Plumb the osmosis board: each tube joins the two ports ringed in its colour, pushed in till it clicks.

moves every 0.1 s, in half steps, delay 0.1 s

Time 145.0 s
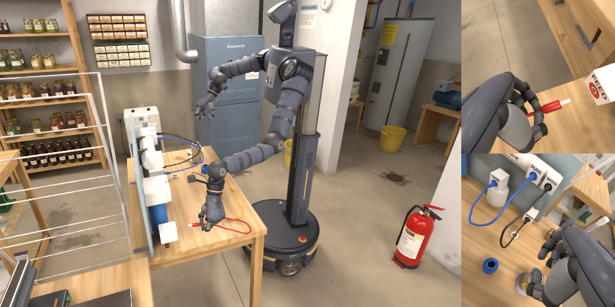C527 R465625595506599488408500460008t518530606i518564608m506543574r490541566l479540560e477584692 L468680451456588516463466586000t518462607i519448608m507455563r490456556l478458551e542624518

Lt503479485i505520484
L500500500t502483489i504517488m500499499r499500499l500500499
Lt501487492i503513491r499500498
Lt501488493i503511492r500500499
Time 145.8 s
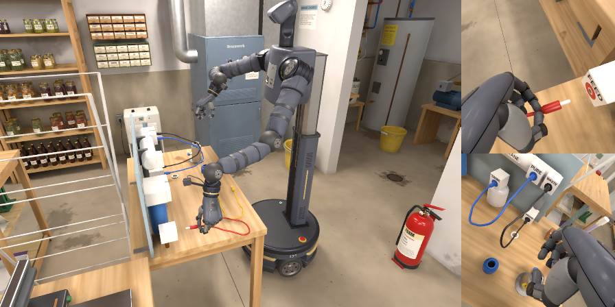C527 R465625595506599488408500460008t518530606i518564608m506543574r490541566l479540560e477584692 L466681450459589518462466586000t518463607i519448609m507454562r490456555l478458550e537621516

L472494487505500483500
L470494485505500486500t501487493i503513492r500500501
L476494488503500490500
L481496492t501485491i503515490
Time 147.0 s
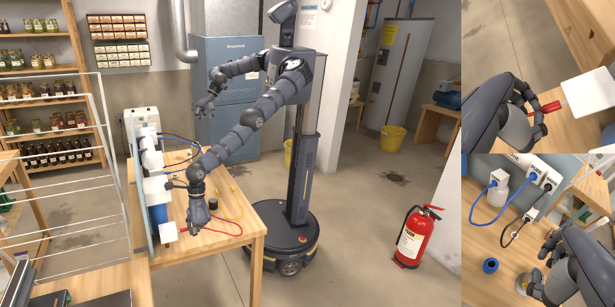C527 R465625595506599488408500460008t518530606i518564608m506543574r490541566l479540560e477584692 L459680446469593521458467585000t518463607i519448609m507455563r490456555l478458551e518595508

Lt503477483i505521482
L497500500498500501500e505514503
L494502499496502508500e527556512
L493502498495504517500t503477484
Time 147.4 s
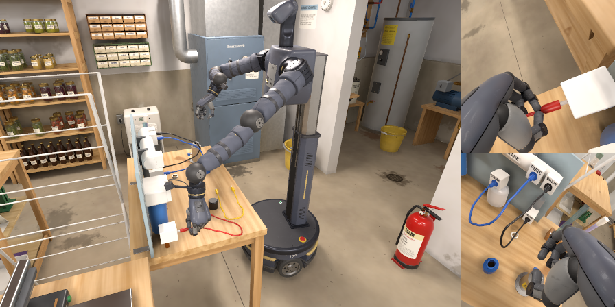C527 R465625595506599488408500460008t518530606i518564608m506543574r490541566l479540560e477584692 L459680446467592520459467585000t518462607i519448608m507455563r490456555l478458551e521600510

L494500499493504523500
L493498498491506527500
L486498498492504522500i505522482
L476494496495502514500
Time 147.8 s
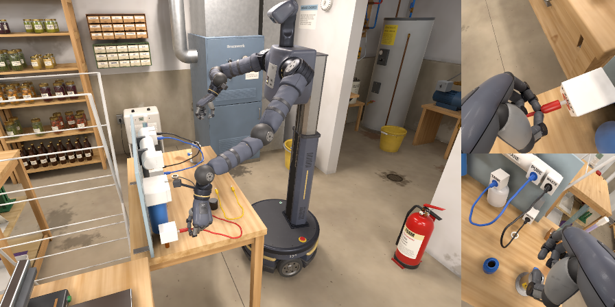C527 R465625595506599488408500460008t518530606i518564608m506543574r490541566l479540560e476584692 L458680446454587517468466588000t518462607i519448609m507455563r490456555l478458551e531614513

L471492495
L467490493
L460486491
L460488491
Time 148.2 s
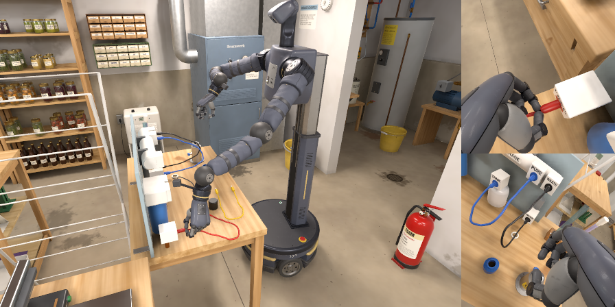C527 R466625595505599488408500460008t518530606i518564608m506543574r490541566l479540560e476584692 L455681445453587517468465588000t518462607i519448609m507455563r490456555l478458551e527609512

L457486490
L455486492
R489506496 L459486494
L468486497
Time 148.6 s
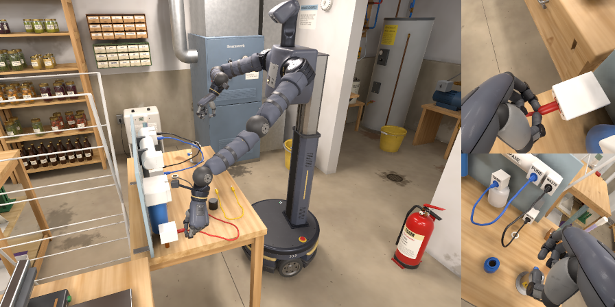C527 R466625596505599488408500460008t518530606i518564608m506543574r490541566l479540560e476584692 L454681444453587517467466588000t513462606i519447609m507455563r490456555l478458551e524604510

L481488502
L494490505
L502492506
R497500500 L511494507
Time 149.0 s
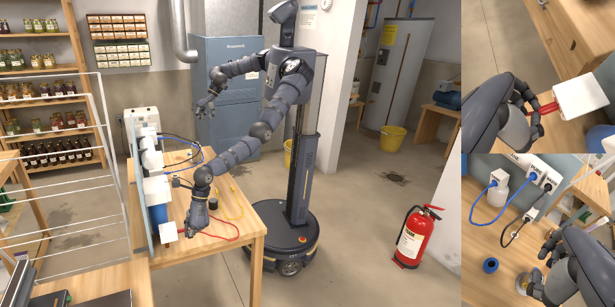C527 R465625595506599488408501460008t518530606i518564608m506543574r490541566l479540560e477584693 L455681445452586516468466588000t514461606i519447609m507455563r490456555l478458551e529612513

L511494507
hold
R503500500 L508496504
hold
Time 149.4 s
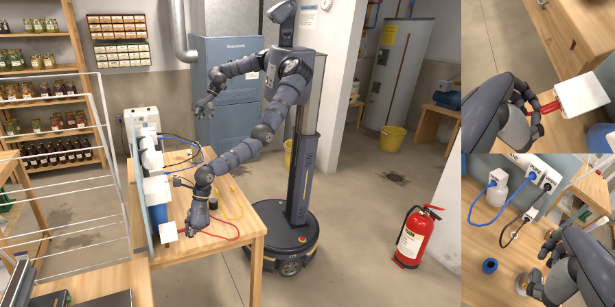C527 R464625595506599488408501460008t518530606i518564608m506543574r490541566l479540560e477584692 L455680445451586516469465588000t514461606i519447609m507455563r490456555l478458551e530614513

hold
hold
hold
L505498503
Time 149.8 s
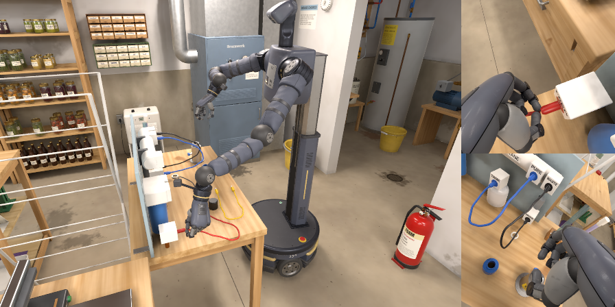C527 R464625595506599488408501460008t518530606i518564608m506543574r490541566l479540560e477584692 L456680445452586516469465588000t514461606i519448609m507455563r490456555l478458551e531614513

R502498503
L505496503
R502498503 L504496505
R501498504 L502498506
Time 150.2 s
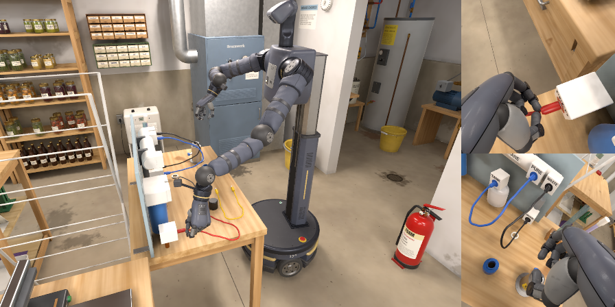C527 R464625595506599488408501460008t518530606i518564608m506543574r490541566l479540560e476584692 L456680445452586516468466588000t514461606i519448609m507455563r490456555l478458551e531614513

Lt506483488i504517485m499500502r500501502l500501501
R502498503 Lt505495496i501504494m499501506r500504504l501502504
Lt504506500i499492498m499501510r500502508l500501505
Lt504509501i499489499r500502508l501502507
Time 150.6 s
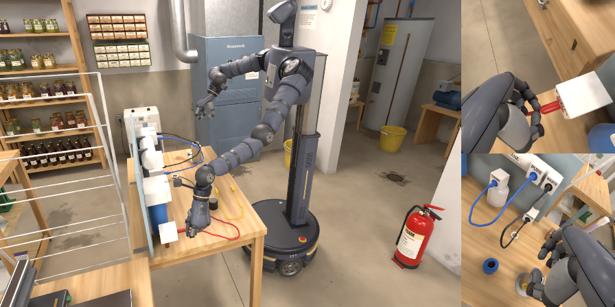C527 R464625595506599488408501460008t518530606i518564608m506543574r490541566l479540560e477584692 L456680445452586516469466588000t516462605i519445608m506456568r490460560l478460554e530614513

Lt502509502i499490500m500500505
L503500500t500505501m500500502
Lt500501500i500499500m500500502r500500501l500500501
L500500500i500501500m500500501
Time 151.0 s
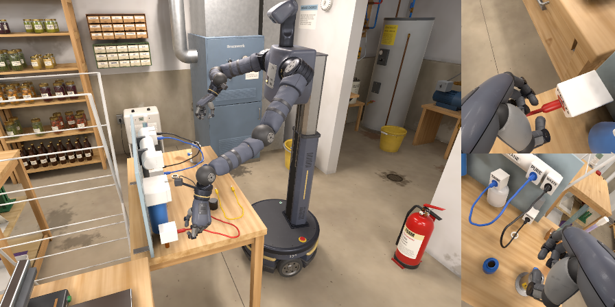C527 R465625595506599488408500460008t518530606i518564608m506543574r490541566l479540560e477584692 L456680445451586516469466589010t518470607i518435608m506457574r490460565l479461559e531614513

hold
L503498500
L504492499
L508484497
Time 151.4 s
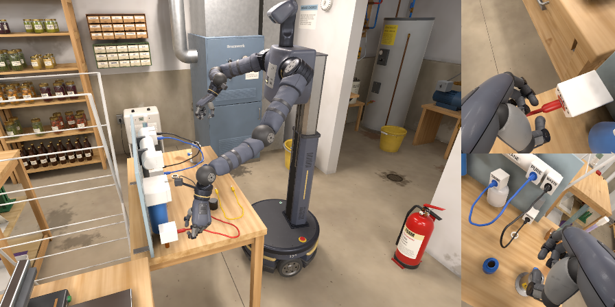C527 R465625595506599488408500460008t518530606i518564608m506543574r490541566l479540560e477584692 L457679445451586516469466589009t518470606i518436608m506457574r490460566l479461559e532615513

L516472495500502500500
L525460496499506498500
L535456509496516495500
L541458524493530495500
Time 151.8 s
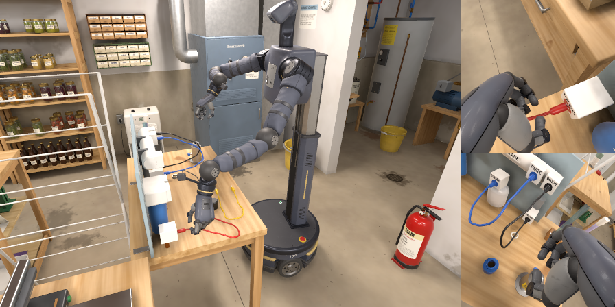C527 R465625595506599488408500460008t518530606i518564608m506543574r490541566l479540560e477584692 L462672445454587518474468591009t518470606i518436608m506457574r490460566l479461559e539620514

L537472544491546495500
L531488562488558494500
L525502577488564494500
L522508584489564496500
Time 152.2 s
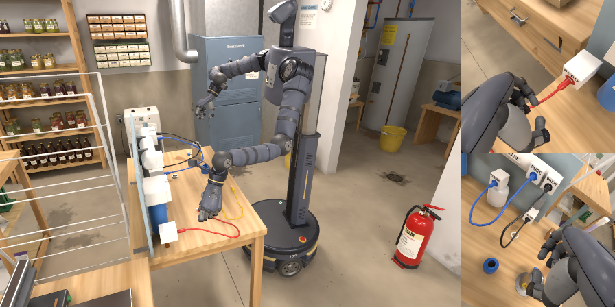C527 R465625595506599488408500460008t518530606i518564608m506543574r490541566l479540560e477584692 L470668458467591526510476597009t518470606i518436608m506457574r490460566l479461559e555628516

L520514584488562497500
L518518578488560497500
L512526567490548497500
L506530553492534499500
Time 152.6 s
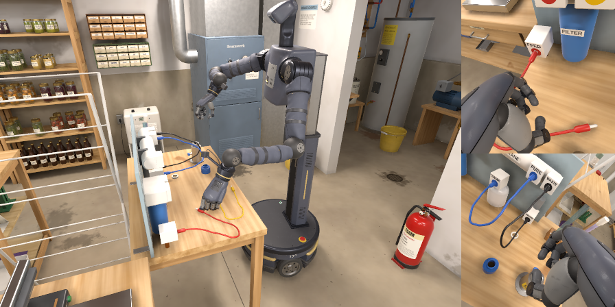C527 R465625595506599488408500460008t518530606i518564608m506543574r490541566l479540560e477584692 L474673475481594528549484585009t518470606i518436608m506457574r490460566l479461559e568631518

L503528536496520501500
L502520522500510500500
L500510510500504500500
hold
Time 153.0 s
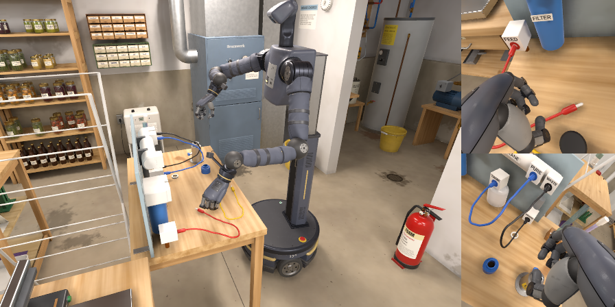C527 R465625595506599488408500460008t518530606i518564608m506543574r490541566l479540560e477584692 L474677481484595528558486580009t518470606i518436608m506457574r490460566l479461559e570632519

hold
L494508502
L488518504
L479530509499500498500
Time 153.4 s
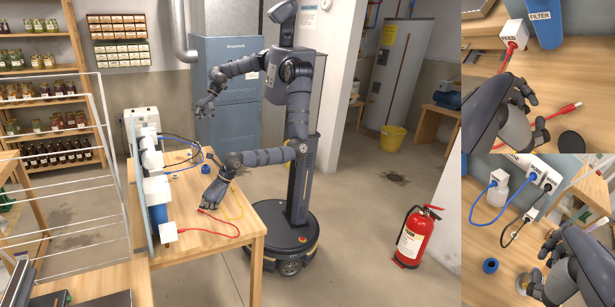C527 R465625595506599488408500460008t518530606i518564608m506543574r490541566l479540560e477584692 L473679481484595528558486580009t518470606i518436608m506457574r490460566l479461559e569633520

L474540513498500497500
L477544513498498497500
L481544512
L491536507
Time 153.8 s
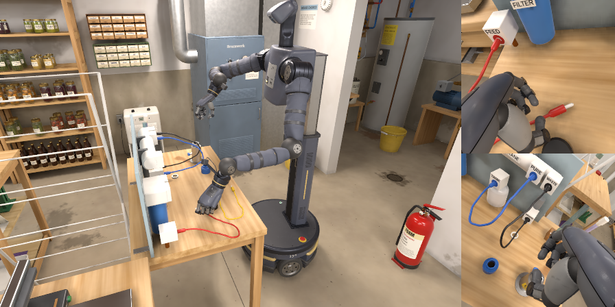C527 R465625595506599488408500460008t518530606i518564608m506543574r490541566l479540560e477584692 L468688484486595527557486581009t518470606i518436608m506457574r490460566l479461559e563634523

L499528506
L502518503499500498500
L501510502
L500504500
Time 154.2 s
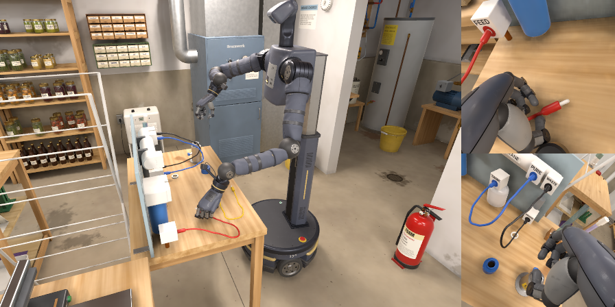C527 R465625595506599488408500460008t518530606i518564608m506543574r490541566l479540560e477584692 L468693485486595526557486581009t518470606i518436608m506457574r490460566l479461559e562634524

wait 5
L502500499
hold
hold
hold
Lt500495500i501505500
L500500500501500502500
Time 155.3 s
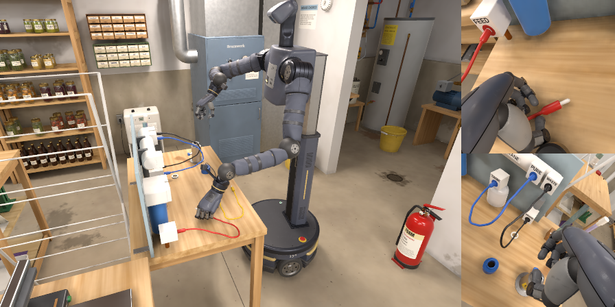C527 R465625595506599488408500460008t518530606i518564608m506543574r490541566l479540560e477584692 L469693484486595526557486581007t518469606i518437608m506457574r490460566l479461559e562634524

Li500505500
L500502500i500505500
Lt500499500i500505500
Lt500499500i501505500
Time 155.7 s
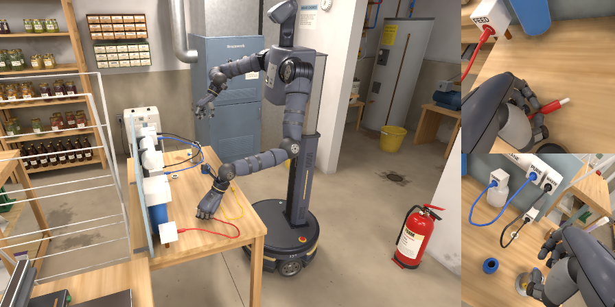C527 R465625595506599488408500460008t518530606i518564608m506543574r490541566l479540560e477584692 L469693484486595527557486581000t518465606i519444608m506457574r490460566l479461559e563634524

L498500501501500502500t500498500i501505500
Lt500497500i501505499
Lt500501500i501505499
Li500501499
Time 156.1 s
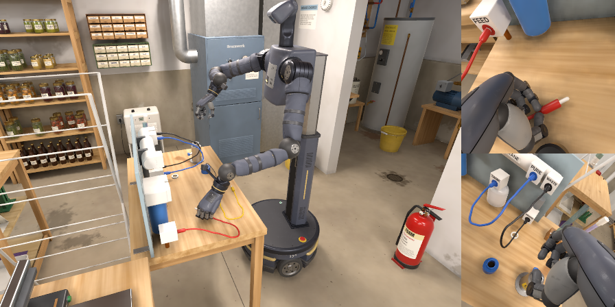C527 R465625595506599488408500460008t518530606i518564608m506543574r490541566l479540560e477584692 L468693484485595527557486581000t518464607i520447609m506457574r490460566l479461559e563634524

L500496500t501491495i502509494m500500499r500500499l500500499
L500488500t502482490i503516488m500500497r500500497l500500497
L502470496500496500500t502480488i504518486l501500497
L501452492501490502500t502480488m500500497r500500497
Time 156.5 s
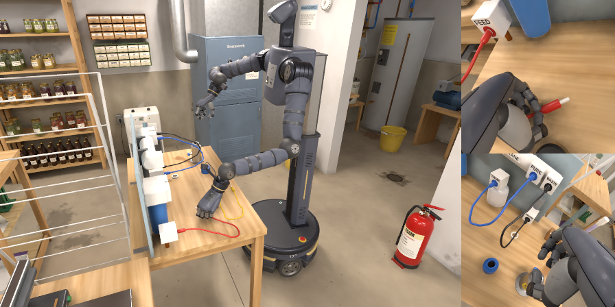C527 R465625595506599488408500460008t518530606i518564608m506543574r490541566l479540560e477584692 L468690484485595527556485581000t518463606i519448608m506457572r490460563l479461557e563634524

L497434480502478503500t502484491i504515489m500500497r500500497l501499498
L492424471505466506500t501489494i502512492m500500497l501499498
L489422463503454508500t501488494m500500497r500500497l500500498
L490424457500444510500t501489494m500500497r500500497l500500498
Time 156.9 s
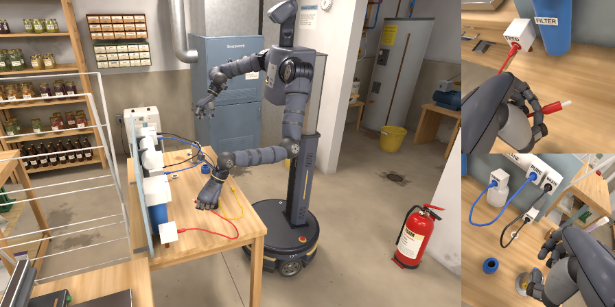C527 R465625595506599488408500460008t518530606i518564608m506543574r490541566l479540560e477584692 L467675478474593525536485592000t518463606i520448609m506456568r491460560l479460554e560634525

L491422456497440510500t501487492i502514490m500500497l500500498
L491424456492442506500t502485491i503516489m500500497r500499498l500499498
L491426459487444505500t502482489i503517487m500500497
L490432462485448504500t502480487i504519485m500499498r499499499l500499499
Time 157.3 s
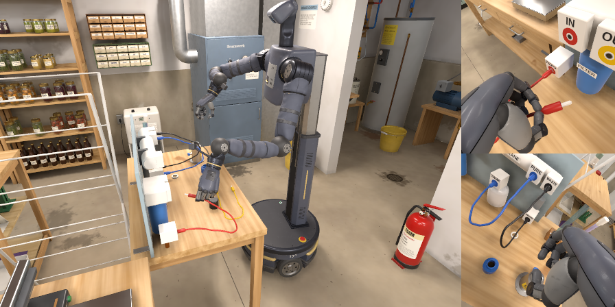C527 R465625595506599488408500460008t518530606i518564608m506543574r490541566l479540560e477584692 L464658468461592505493492599000t518463606i519448609m506456564r491459557l479459552e550633528

L488442469487458503500t503478486i505521483r499499499l500499499
L486454475490468503500t503479486i505520483m500499499
L486472483491480502500t502481488i504519485r500499499l500499499
L488484491494490499500t501485491i503515489m500499498r500499499l500499499
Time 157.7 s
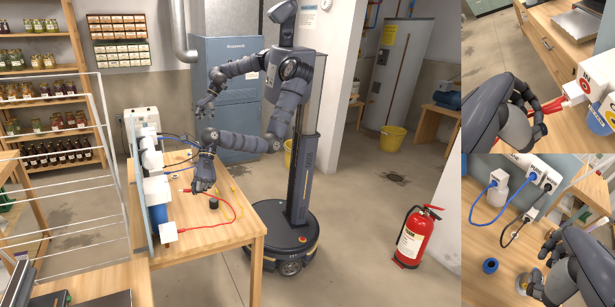C527 R465625595506599488408500460008t518530606i518564608m506543574r490541566l479540560e477584692 L462648461460591488469499595000t518462606i519448609m506455563r490459556l478458551e541630529

L495492497497496500500t501489494i503512492r500499499
Lr500499499
L500500500m500500501
Lr500499500
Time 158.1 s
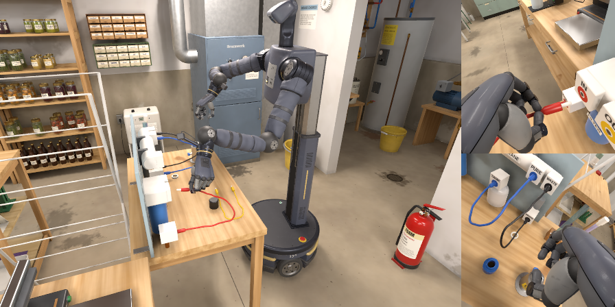C527 R465625595506599488408500460008t518530606i518564608m506543574r490541566l479540560e477584692 L461647461460591486467500594000t518463607i519448609m506455562r490457555l478458550e539629529

hold
hold
L496498498502496496500
L492498496503492490500
L488496494505488486500
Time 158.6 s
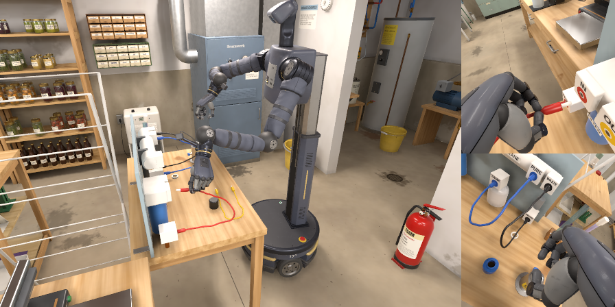C527 R465625595506599488408500460008t518530606i518564608m506543574r490541566l479540560e477584692 L460647460463592486464500593000t518463607i519448609m506455562r490457556l478458550e536627529

L483494495506484482500
L482494494506486485500
L482496494503492490500
L485496494501496494500
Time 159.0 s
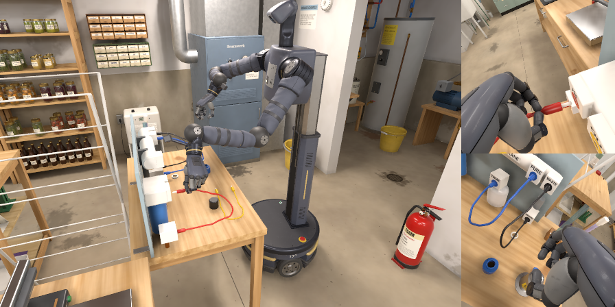C527 R464625595506599488408500460008t518530606i518564608m506543574r490541566l479540560e477584692 L457646459474596486456501590000t518463607i519448609m506455562r490457556l478458550e527620527

L488496494
L492498496
L493500498
L494500499t501488493i503513491
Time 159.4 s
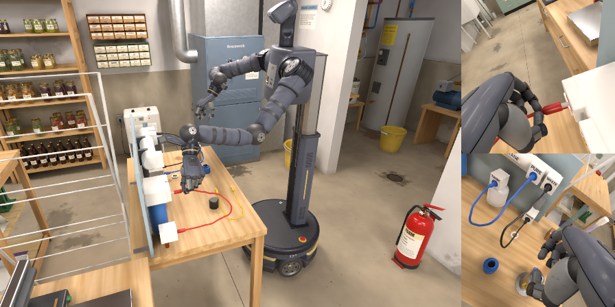C527 R465625595506599488408500460008t518530606i518564608m506543574r490541566l479540560e477584692 L455646458476596486455501589000t518463607i519448609m506455562r490457556l478458550e525618526

Lt502485491i504515489
Lt502483489i504517487
Lt502481488i504518485
L497500500501502502500t503478485i505521482
L496500498498506507500t503477484i505522481
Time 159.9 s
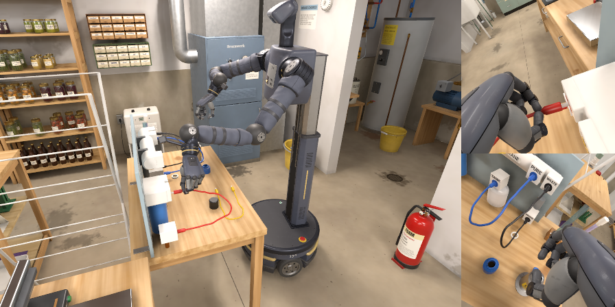C527 R465625595506599488408500460008t518530606i518564608m506543574r490541566l479540560e477584692 L455646458475596486455501589000t518462607i519448609m506455562r490457556l478458550e525618526

L493500498497512512500
L490500497495516517500
L488500497494518518500
L482500496496512511500
